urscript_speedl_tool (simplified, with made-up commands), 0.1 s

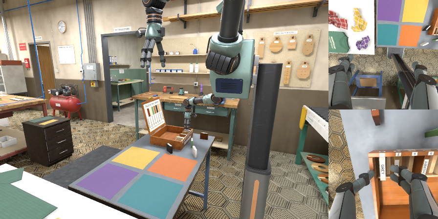R 215 561 1585, 0 100 -1, -41 -1 -91, 34, tips 0 -28 146, 12 23 147, -12 23 147. L -37 -4 750, 0 100 0, 44 0 90, 126, tips 0 75 145, 12 -74 147, -12 -74 147. Base. Camera 1458, 0 24 97, 100 0 0

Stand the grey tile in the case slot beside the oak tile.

right: speedl(in_tool([0.100, -0.010, -0.032, 0.00, 0.00, 0.00]), a=5)
right: rq_move(169)
right: set_thumb([0.000, 0.038, 0.000])
right: set_index([0.000, 0.000, 0.000])
right: set_middle([0.000, 0.000, 0.000])
left: speedl(in_tool([0.000, 0.000, 0.000, 0.00, 0.00, 0.00]), a=5)
left: rq_move(0)
left: set_thumb([0.000, 0.000, 0.000])
left: set_index([0.000, 0.000, 0.000])
left: set_middle([0.000, 0.000, 0.000])
set_base([0.000, 0.000, 0.00])
